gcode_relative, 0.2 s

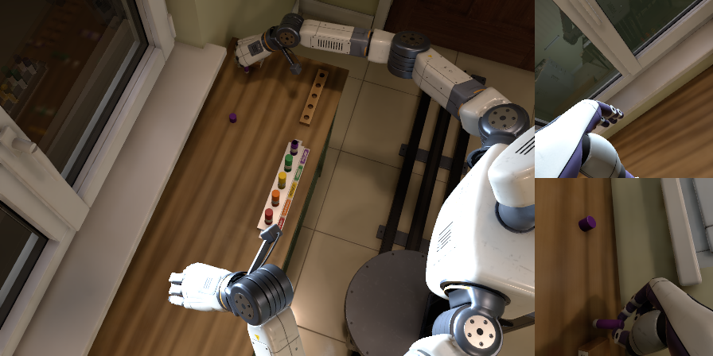R 755 -432 816, 33 -34 -88, 71 70 0, 2, tips 15 34 124, 16 58 125, 6 44 72, -10 40 63, -21 39 57. L 539 307 1171, 0 0 -100, -100 0 0, 96, tips 15 12 123, 21 -106 124, 4 -106 125, -13 -107 122, -28 -104 102. Base. Camera 380 467 2144, 13 -38 -92, -94 -33 1

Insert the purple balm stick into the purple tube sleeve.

T1 G91 G1 X-7.1 Y6.7 Z11.4 A0.0 B0.0 C-0.3 S0.0
T1 M100 (index) 0.0 -0.9 -0.3
T1 M100 (middle) 0.0 0.1 -1.1
T1 M100 (ring) 0.0 0.0 -1.3
T1 M100 (little) 0.0 1.0 -1.8
